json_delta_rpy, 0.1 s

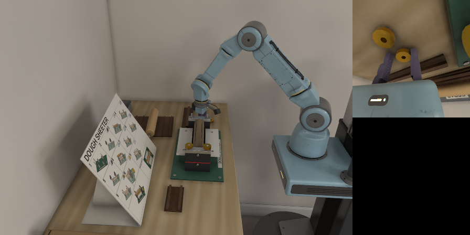R 522 -174 13, 0 -1 -100, 38 93 -1, 40. Base. Camera 521 1126 783, 8 -86 -50, -100 -9 -1

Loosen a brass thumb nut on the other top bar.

{"arm": {"position": {"x": 2.1, "y": 0.8, "z": 19.1}, "rotation": {"roll": 0.0, "pitch": 0.0, "yaw": -6.0}}}
